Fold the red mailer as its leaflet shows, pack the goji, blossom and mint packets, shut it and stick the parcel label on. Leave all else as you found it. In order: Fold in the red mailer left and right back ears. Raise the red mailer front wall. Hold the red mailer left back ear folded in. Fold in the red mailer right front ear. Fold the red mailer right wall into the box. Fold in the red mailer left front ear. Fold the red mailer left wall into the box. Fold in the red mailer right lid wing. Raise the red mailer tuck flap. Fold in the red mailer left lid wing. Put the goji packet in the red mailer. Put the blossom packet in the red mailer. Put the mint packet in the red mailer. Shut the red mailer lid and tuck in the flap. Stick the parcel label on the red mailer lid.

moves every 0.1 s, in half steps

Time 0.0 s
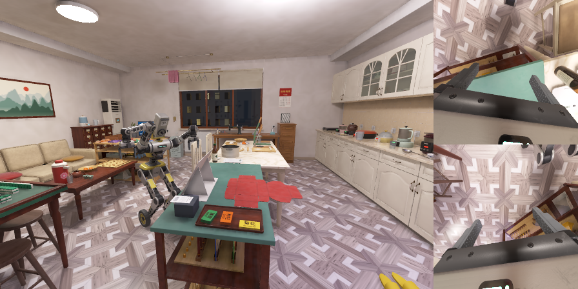C511 R315594626500600500565500576110e344533692 L444596716500600500565500576110e439552787

hold
R500496500 L500496500
R500484500e500484500 L500484500e500484500
R500468500e500466500 L500468500e500466500
R500456500e500456500 L500454500e500456500
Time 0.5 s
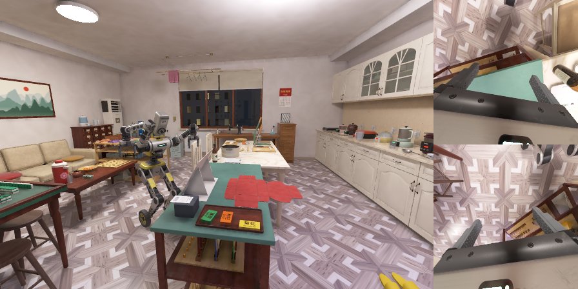C511 R315589626500600500565500576110e344530692 L444591716500600500565500576110e438549787

R500448500e498456501 L500448500e499454498
R500448500e498458501 L500450500e499456498
R500456500e500460500 L500456500e500458500
R500460500e500460500 L500458500e500458500
R500462500e500460500 L500462500e500460500
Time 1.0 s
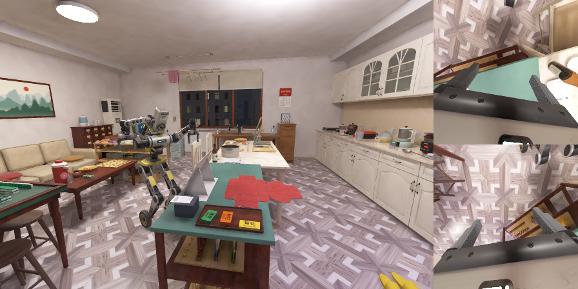C511 R315577626500600500565500576110e343518692 L444579716500600500565500576110e438537787

R500462500e500460500 L500464500e500462500
R500462500e500460500 L500462500e500460500
R500464500e502460499 L500462500e500460500
R500472500e503460498 L500472500e503464501
L500488500
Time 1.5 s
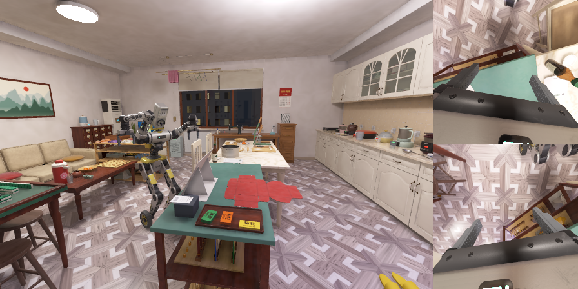C511 R315567626500600500565500576110e344507692 L444570716500600500565500576110e438526787

hold
R500500500
hold
hold
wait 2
R498498501500498500500
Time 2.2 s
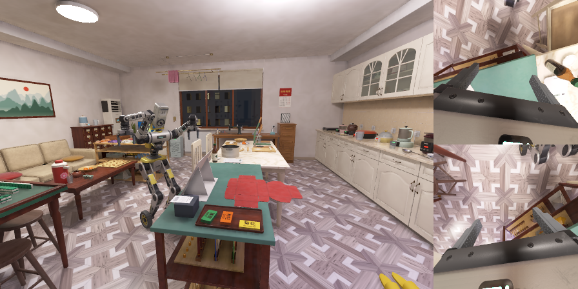C511 R315567626500600500565500576110e344507692 L444569716500600500565500576110e439526787

R497498499501496502500
R494498499501494502500
R494498499499492503500e508506495
R492496498500492504500
R490496499501490506500e512510493
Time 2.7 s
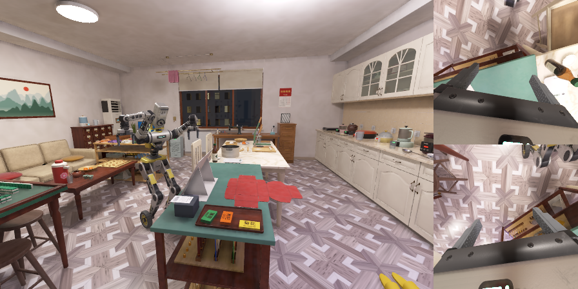C511 R313566626497600500560501580110e345507691 L444569716500600500565500576110e439526787

R487494499501486506500e512512493
R487492499501484506500e512512493
R487492499501482506500e511512491
R486492500503480508500e512514490
R483490499504478510500e514516489
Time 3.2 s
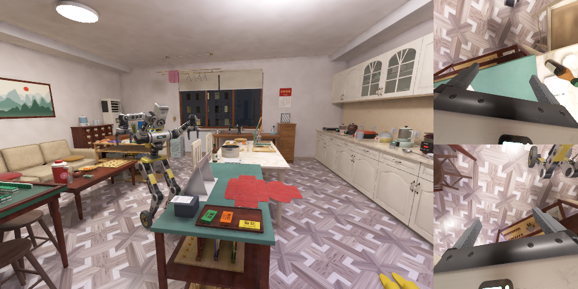C511 R310564626491600501547503588110e348511689 L444569716500600500565500576110e439526787

R483488499504478510500e516518488
R484486501505476511500e516518488
R486484500507472512500e519520488
R486482500507470512500e518524487
R484482501507470512500e519526486
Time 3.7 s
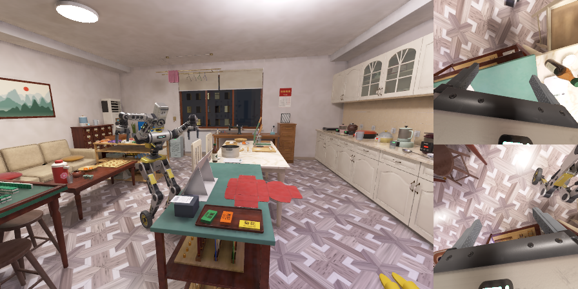C511 R305560626481598503524502597110e352516686 L444569716500600500565500576110e439526787

R488480503509468514500e520528487
R490476504511466514500e520528487
R492476503514464515500e519530486
R494474501515462517500e519532486
R498474504517460515500e520536487
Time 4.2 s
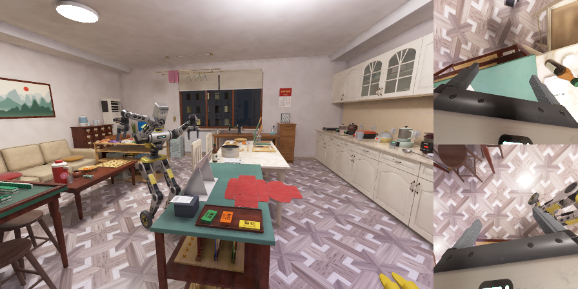C511 R303554626466594505491492599110e357524682 L444569716500600500565500576110e439526787

R501472506520460516500e520538487
R506472506521458518500e520540487
R510472505523456518500e521542489
R516472507526456519500e519544486
R521472508531456519500e519546488
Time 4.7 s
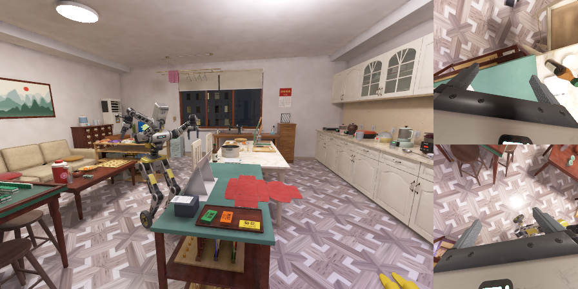C511 R305546628449586506457468584110e363535679 L444569716500600500565500576110e439526787

R526474507533456519500e517546489
R530474510533456519500e516548492
R534474509536456520500e515552493
R539472506538456523500e513554494
R539462502535456530500e510554489
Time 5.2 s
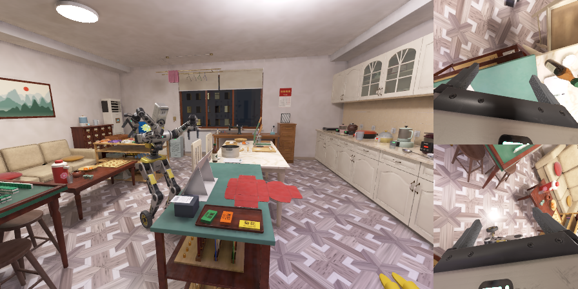C511 R314539630431572507438436546110e367548677 L444569716500600500565500576110e439526787

R533444493522460538500e505550485
R523422483502470544500e496538479
R516402480486476549500e492530479
R520390483476480553500e488526477
R534386486474482556500e488520477
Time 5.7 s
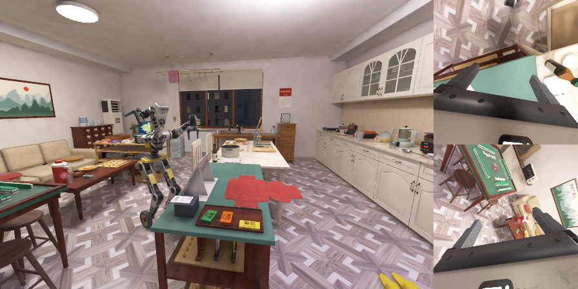C511 R320520627409541488458414530110e366558672 L444569716500600500565500576110e439526787

R551388491476482560500e487526480
R570392499478484563500e484524475
R588400504481486568500e484528475
R605410510487490570500e484524479
R619422520495496571500e483522480
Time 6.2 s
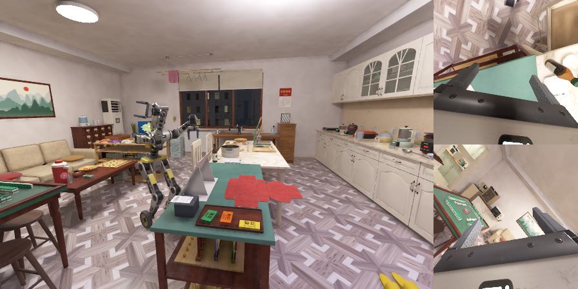C511 R342489627408475471511411545110e363564666 L444569716500600500565500576110e439525787

R626434532506506574500e487520482
R631446543515522573500e489510486
R633458554520538573500e489502486
R629472556519550571500e487500482
R620486552511562566500e478498476 Le498500501
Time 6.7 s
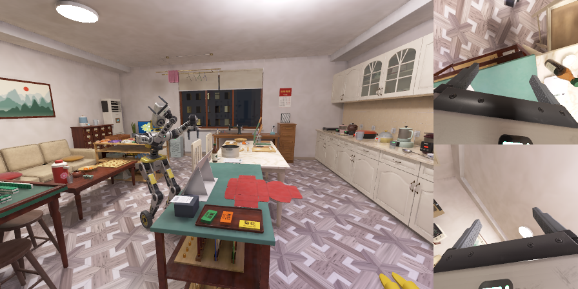C511 R374477637434428480568431526110e359566662 L444569716500600500565500576110e439525787

R580490544491572557500e456496457
R517488527466566543500e428500439
R465486515454550531500e413502432
R449492513451540528500e404502437
R454500513453540530500e400502447
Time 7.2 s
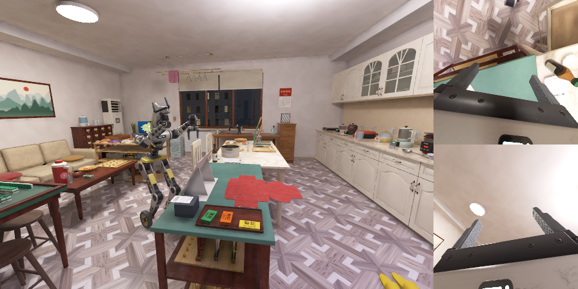C511 R382474646473409531594468486110e341566648 L444569716500600500565500576110e438525787

R463510509456540532500e399498455
R467516504462540533500e395500464
R472522501465544534500e398498472
R479528504463550531500e403492481
R492532521454558517500e418486490
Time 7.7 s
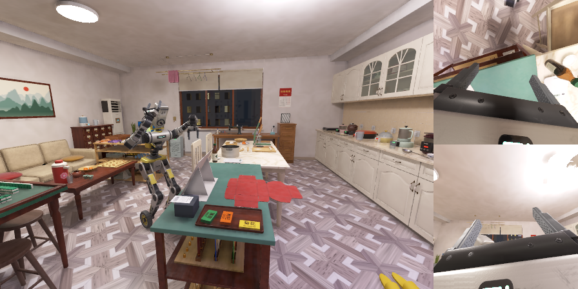C511 R374479647520426564589486456110e314566639 L444569716500600500565500576110e438525787

R513534544441562499500
R532536558428558484500
R542538559419552473500
R546540554414546469500
R545540545414540469500
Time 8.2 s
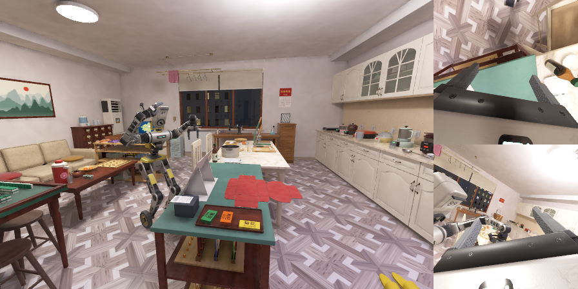C511 R380488659549464579556444439110e308558639 L444569716500600500565500576110e438525787

R542540533414534469500e509458506
R541540519415528470500e505458508
R538538507417524474500
R532534499420522477500
R530530491421520479500
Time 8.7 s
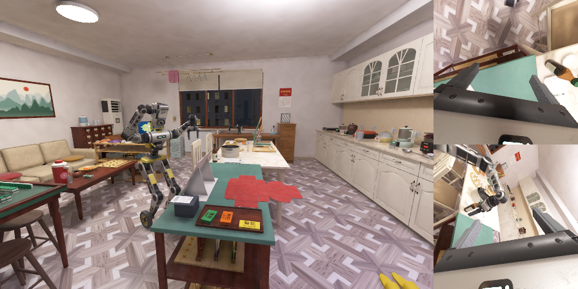C511 R391499665568510573522403492110e310548641 L444569716500600500565500576110e438525787

R526530481423516482500
R525532472425514490500
R523536465427512496500e499466513
R517544456429510504500e496468512
R512554448434508511500e496474509
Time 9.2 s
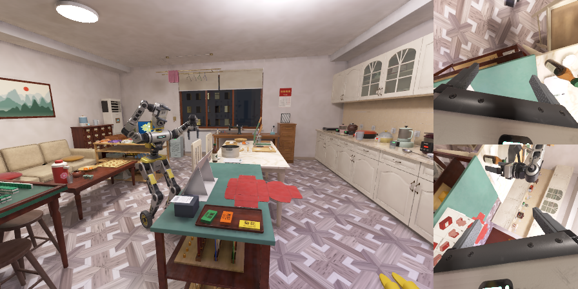C511 R398508659578545543515419557110e311539644 L444569716500600500565500576110e438525787

R507560444442506517500e498480508
R503560444450506522500e498482508
R495554447457506522500e497484507
R491546451464504522500e499486506
R487542454469502522500e499488506
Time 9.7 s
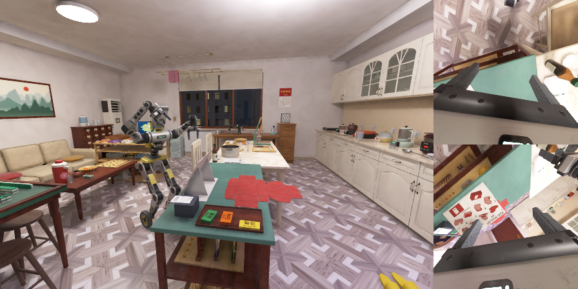C511 R399523644569571511529459586110e310535646 L444569716500600500565500576110e438525787

R485536457471502521500e499488506
R483530461475502520500e499490506
R483524466478500518500e500490504
R485520469482500516500
R486516474483502515500
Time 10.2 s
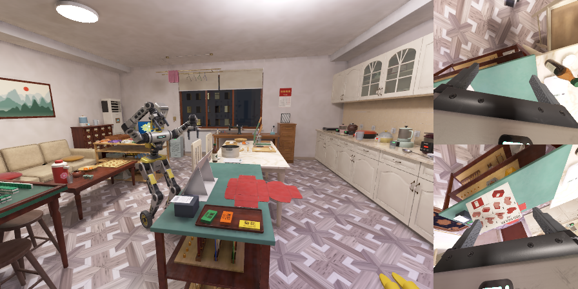C511 R394531633555583491535487593110e310532647 L444569716500600500565500576110e438525787

R487512480486502511500
R489510483489500509500
R491508486493500507500
R495504492
R498502497498500501500
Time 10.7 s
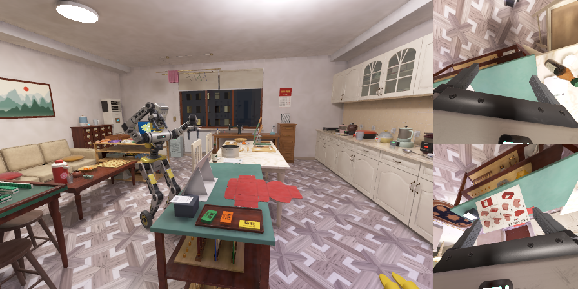C511 R392534628547586482536500593110e310532647 L444569716500600500565500576110e438525787

hold
R500500500
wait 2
B501500498
B505500492
B512500483
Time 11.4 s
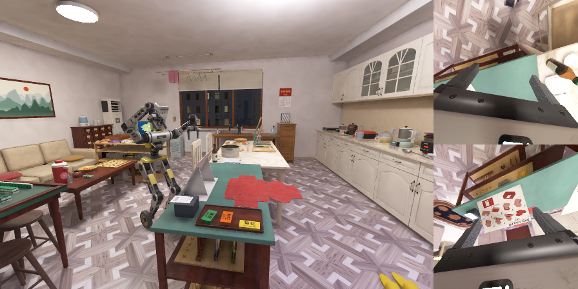C511 R390534626547586481537500593110e309532647 L444569714500600500566500575110e439525786

B518500474
R501502497 B524499465
L499500498 B529499457
L498500497 B534498450
R499502498 B538498443
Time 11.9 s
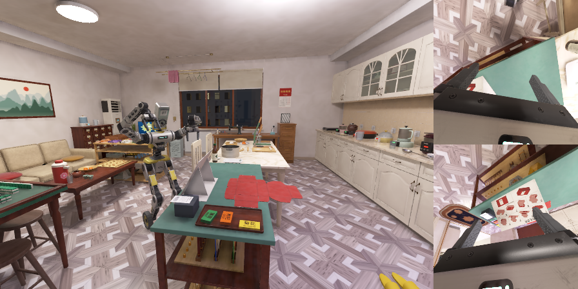C511 R379534608543586474551500586110e303532642 L446569686500600500577500564110e451525761

B543498437
B546497431
L501500497 B549496427
B552496423
R497500499 B554496420
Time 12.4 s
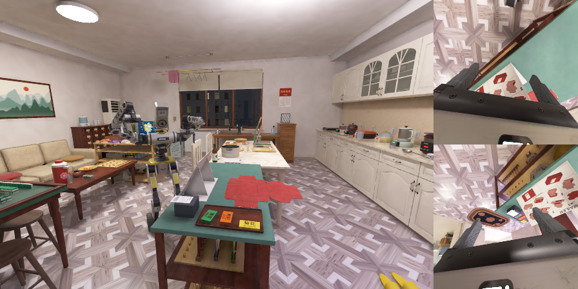C511 R352534581535586464572500569110e289532634 L438569638500600500591500540110e463525711

B555496418
R497500499 B555496418
R497500499500502500500 B554496419
B553496420
B552496422
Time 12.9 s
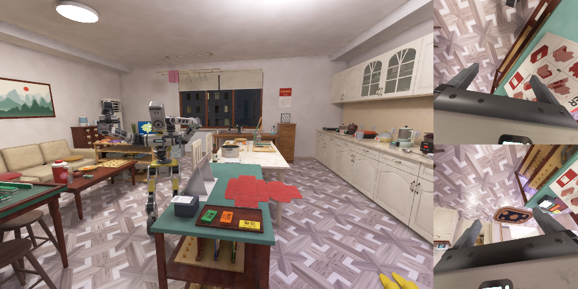C511 R315534561522586455590500543110e271532631 L414569589500600500599500511110e460525651

B550497425
B547497430
R501500502 B544497435
B540498441
R500500500 B535498447
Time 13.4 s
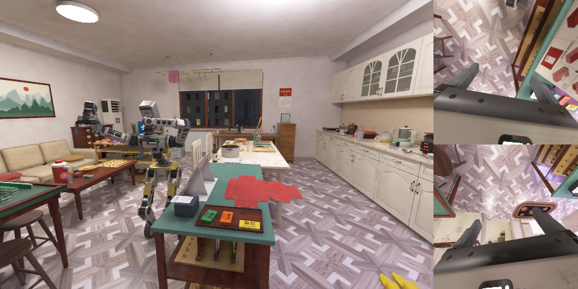C511 R285535554511586451598500521110e256532632 L387569559500600500599500488110e443525603

B530499455
L501500502 B525499463
R503500501 B519500471
L503500501 B513500480
R503498501500498500500 B508500489
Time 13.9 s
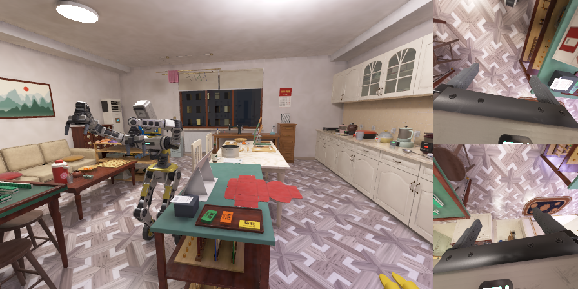C511 R267535553504586450600500508110e248532634 L369569544500600500597500475110e431525581

L504498502 B505500496
R502500499 B508500498
L500500500 B517500497
B528500494
B537500491
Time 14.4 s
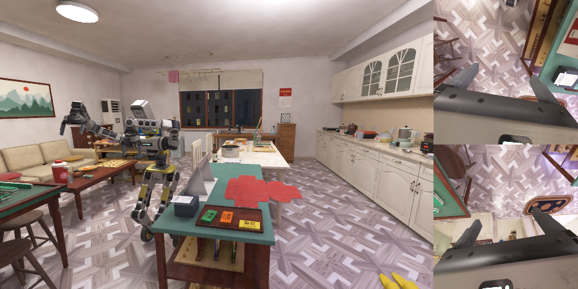C511 R263534546504586450600500507110e246532629 L365569535500600500596500473110e428525573

B545499488
B552499487
B559499486
B563499484
B566499483
